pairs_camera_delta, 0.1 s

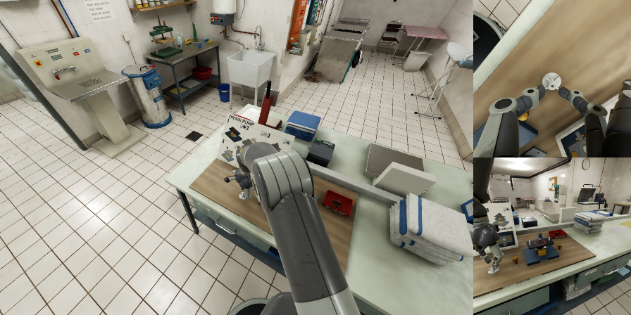R 40 175 950, -2 65 76, -22 -74 63, 23, tips 0 -24 175, 30 124 157, 0 22 178, -30 124 157. Camera 874, 0 -69 -72

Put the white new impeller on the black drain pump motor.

position x=-1 y=+10 z=+13 rotation rx=+0.1 ry=-0.4 rz=-0.3 grip=+1 thumb thumb_x=+0 thumb_y=+0 thumb_z=+0 index index_x=+0 index_y=+0 index_z=+1 middle middle_x=+0 middle_y=+0 middle_z=+0 ring ring_x=+0 ring_y=+0 ring_z=+0
